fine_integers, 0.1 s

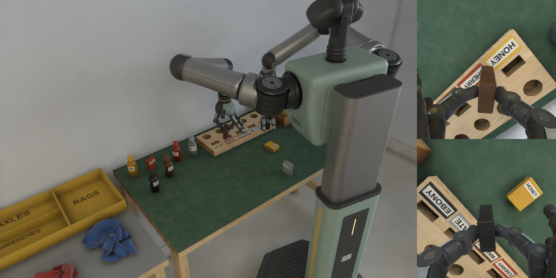R 470 17 117, 0 1 -100, -94 34 1, 15, tips 0 -17 144, 23 78 145, 0 16 145, -23 85 142. L 491 225 118, 0 1 -100, 57 82 1, 15, tips 0 17 144, 23 -89 140, 0 -15 145, -23 -79 145. Base. Camera -879 807 1083, 78 -28 -57, -37 -93 -6
47040,1730,11695,-17993,25733,120,1452,0,-1662,14444,2303,7788,14481,0,1559,14538,-2303,8494,14243,49082,22508,11848,9423,29967,157,1453,0,1712,14422,2303,-8860,14033,0,-1510,14533,-2303,-7876,14489,0,0,0

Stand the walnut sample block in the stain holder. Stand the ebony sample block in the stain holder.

49023,770,11711,-19490,24534,93,54,0,-521,14030,2303,7751,14497,0,-113,13796,-2303,8485,14250,50074,20793,11844,11491,29236,137,57,0,562,14012,2303,-8950,13927,0,54,13888,-2303,-7840,14506,3,1,3
